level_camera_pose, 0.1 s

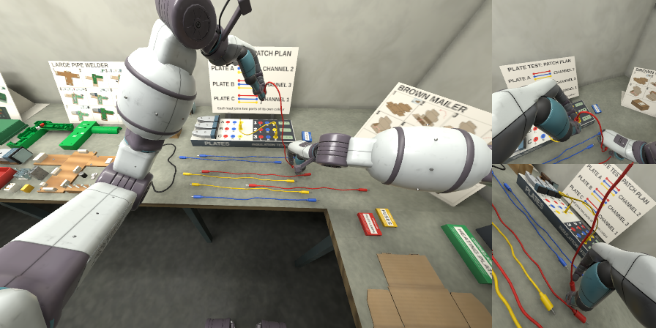R 205 542 429, 9 99 7, -29 -4 96, 15, tips 22 33 154, 23 82 155, 8 54 93. L 44 242 472, 50 86 -12, -17 -4 -98, 0, tips 23 -45 153, 25 -71 155, 9 -56 78. Base. Camera 1353, 0 78 63, 100 0 0
R551635357509599507471496596015t500500500i500500500m500500500 L511560368550586488483496402000t500500500i500500500m500500500 B500500500

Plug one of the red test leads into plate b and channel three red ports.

R551636357509599507471496596014t500501500i500499500 Lt502484495i502515495
